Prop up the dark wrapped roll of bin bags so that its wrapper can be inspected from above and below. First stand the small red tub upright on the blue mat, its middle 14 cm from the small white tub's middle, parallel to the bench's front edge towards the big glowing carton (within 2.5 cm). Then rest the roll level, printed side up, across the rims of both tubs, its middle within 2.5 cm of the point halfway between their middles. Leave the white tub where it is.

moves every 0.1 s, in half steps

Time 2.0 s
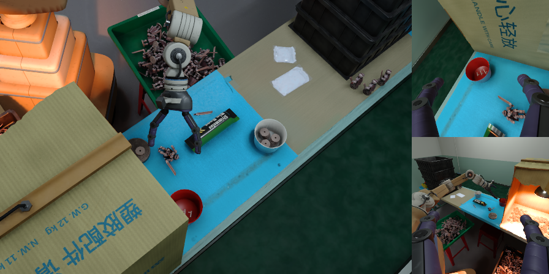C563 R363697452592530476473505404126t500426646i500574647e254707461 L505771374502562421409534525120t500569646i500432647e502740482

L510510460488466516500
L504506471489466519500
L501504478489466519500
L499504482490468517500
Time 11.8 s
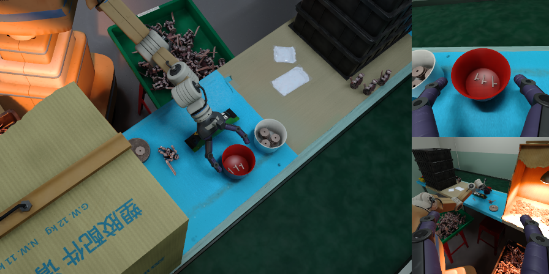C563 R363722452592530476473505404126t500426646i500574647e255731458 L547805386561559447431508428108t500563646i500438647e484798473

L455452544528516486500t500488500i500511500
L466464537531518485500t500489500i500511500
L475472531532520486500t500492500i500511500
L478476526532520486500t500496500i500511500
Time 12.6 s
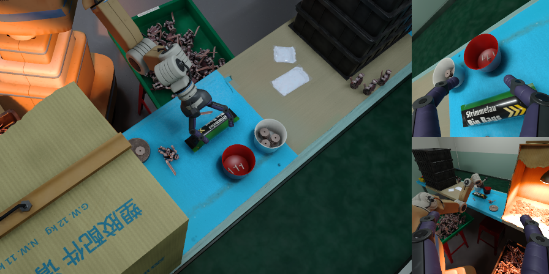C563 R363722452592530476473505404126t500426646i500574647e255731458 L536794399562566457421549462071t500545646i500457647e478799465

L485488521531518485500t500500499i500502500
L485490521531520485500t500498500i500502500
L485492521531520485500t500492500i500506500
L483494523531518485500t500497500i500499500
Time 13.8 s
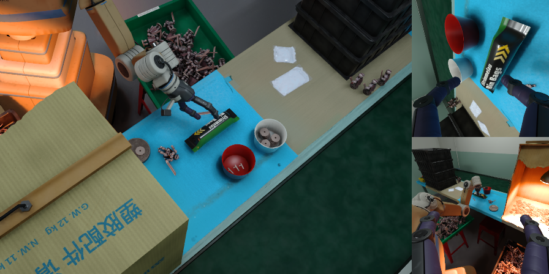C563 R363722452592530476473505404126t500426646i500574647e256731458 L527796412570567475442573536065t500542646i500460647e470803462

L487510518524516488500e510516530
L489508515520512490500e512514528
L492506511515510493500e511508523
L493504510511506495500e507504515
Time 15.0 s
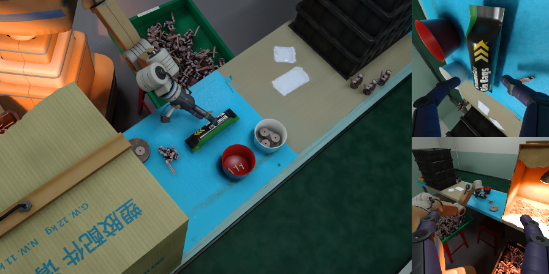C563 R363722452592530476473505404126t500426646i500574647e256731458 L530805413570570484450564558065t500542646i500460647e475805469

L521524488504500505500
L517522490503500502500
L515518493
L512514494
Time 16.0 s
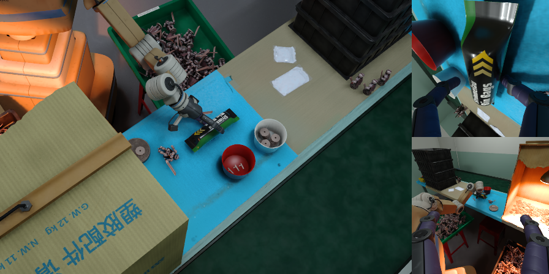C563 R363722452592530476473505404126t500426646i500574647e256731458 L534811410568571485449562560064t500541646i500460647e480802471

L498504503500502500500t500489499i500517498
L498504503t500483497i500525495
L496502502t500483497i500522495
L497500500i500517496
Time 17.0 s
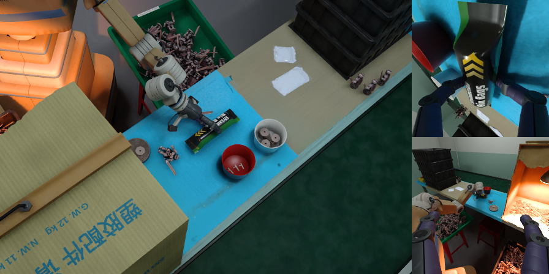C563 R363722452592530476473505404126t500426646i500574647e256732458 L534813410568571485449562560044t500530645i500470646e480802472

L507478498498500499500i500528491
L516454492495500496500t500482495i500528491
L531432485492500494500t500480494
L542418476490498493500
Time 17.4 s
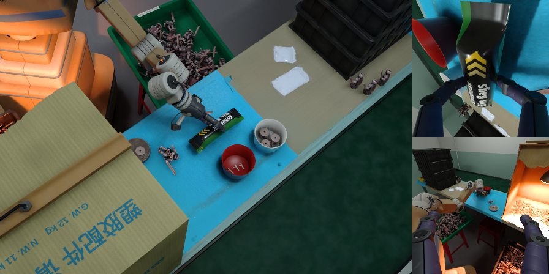C563 R363722451592530476473505404126t500426646i500574647e255731458 L538806408570570483450564558043t500531646i500472646e482798470

L552418469489498492500
L560428465490498490500
L567450462493500492500
L570474462495500496500
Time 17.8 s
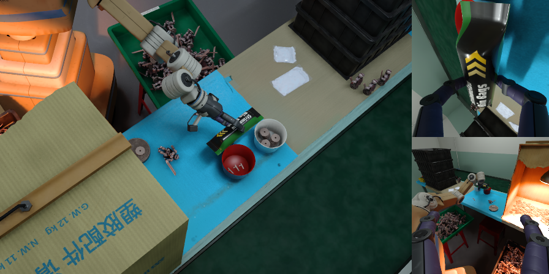C563 R363722452592530476473505404126t500426646i500574647e255731458 L550792400574565480453570554043t500531646i500472646e491782467

L564496467
L550508475498500499500
L537510480500500500500
L524508488
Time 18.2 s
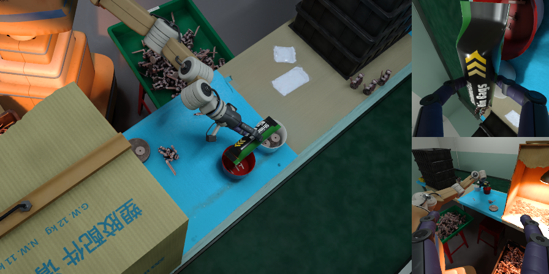C563 R363722451592530476473505404126t500426646i500574647e255731458 L562794393574565481452570553043t500531646i500472646e493771464

hold
L500498500
hold
hold
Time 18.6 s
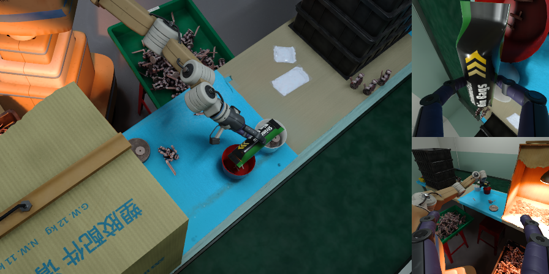C563 R363722452592530476473505404126t500426646i500574647e255731458 L564795393574565480453570553043t500531646i500472646e493770463

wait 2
L495494504
hold
L495496504
hold
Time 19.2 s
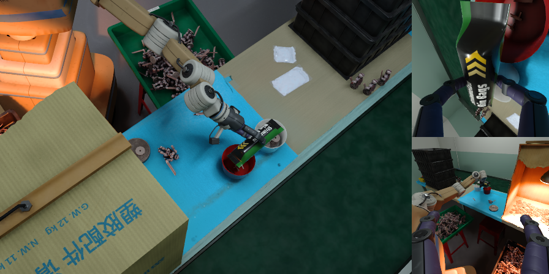C563 R363722452592530476473505404126t500426646i500574647e255731458 L564795392574565480453570553043t500531646i500472646e493771463

hold
hold
L498500506
L500506507502500501500
L498508506
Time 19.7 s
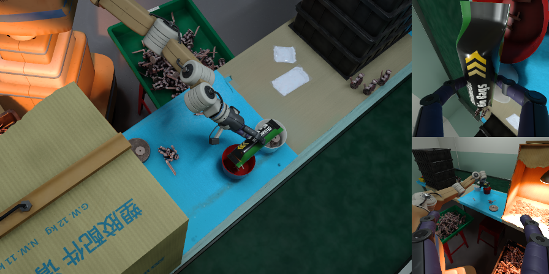C563 R363722452592530476473505404126t500426646i500574647e255731458 L564796393573565481452570554043t500531646i500472646e493771464

L496506505
hold
hold
hold
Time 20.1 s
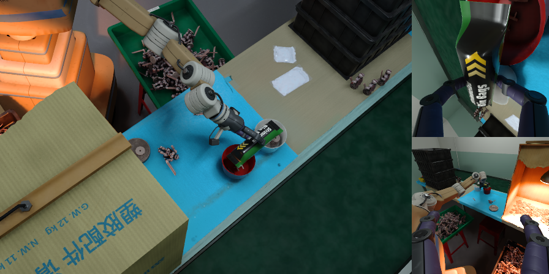C563 R363722452592530476473505404126t500426646i500574647e255731458 L564797393573565481452569554043t500531646i500472646e493772464

L498498503t500490498i500514497
Lt500501500i500501500
Lt500502500i500498500
Lt500504500i500497500
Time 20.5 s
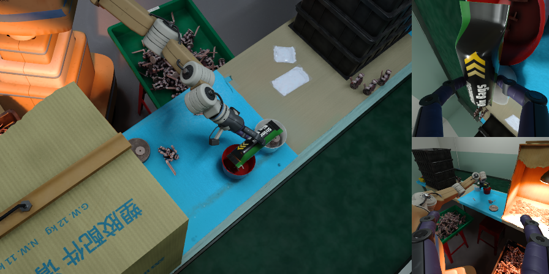C563 R363722452592530476473505404126t500426646i500574647e255731458 L564797393573565481452569554047t500533646i500470646e493772464

L498496503t500505500i500495500
Lt500504500i500494500
Lt500502500i500496500
hold
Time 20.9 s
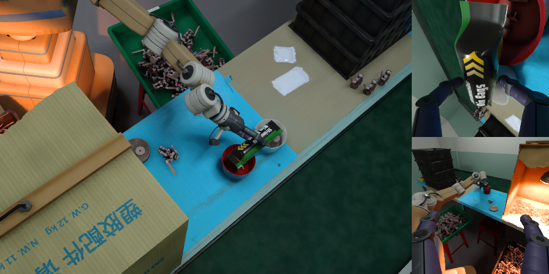C563 R363722452592530476473505404126t500426646i500574647e255731458 L564797393573565481452569554057t500537646i500464646e493771464

L485488507t500506500i500493500
L467472511500500497500
L444456516499500494500t500510500i500489500
L423444521497500490500
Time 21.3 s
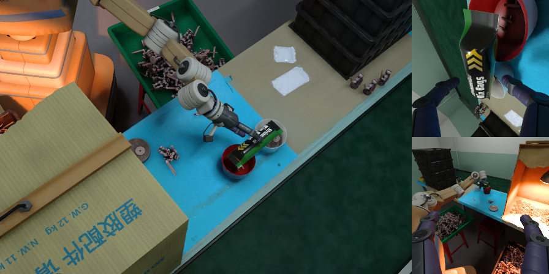C563 R363722452592530476473505404126t500426646i500574647e255731458 L558793394575564480454571554070t500544646i500457646e493775465

L418444524497500490500i500495500
L423450523497498490500
L435458522499498492500
L447466518499498492500
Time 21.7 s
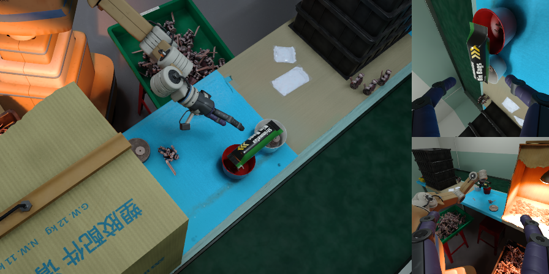C563 R363722452592530476473505404126t500426646i500574647e255731458 L543783399579558479459575552079t500548646i500452646e489783465

L466476512
L484486505
hold
hold
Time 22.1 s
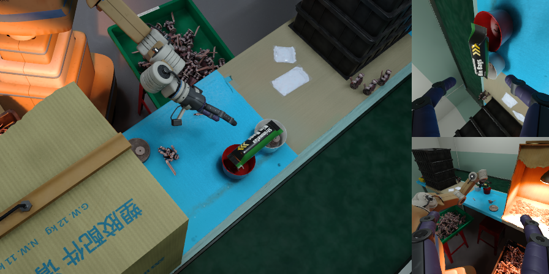C563 R363722452592530476473505404126t500426646i500574647e255731458 L539780400580556479460576551079t500548646i500452646e487785464

hold
hold
hold
hold
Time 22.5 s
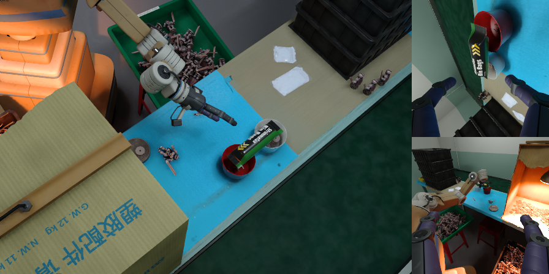C563 R363722452592530476473505404126t500426646i500574647e255731458 L539780400580556479460576551079t500548646i500452646e487785464

hold
hold
hold
hold
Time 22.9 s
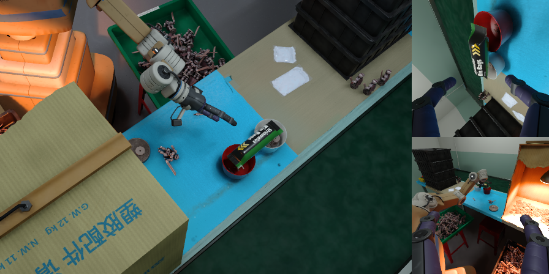C563 R363722452592530476473505404126t500426646i500574647e255731458 L539780400580556479460576551079t500548646i500452646e487785464

done
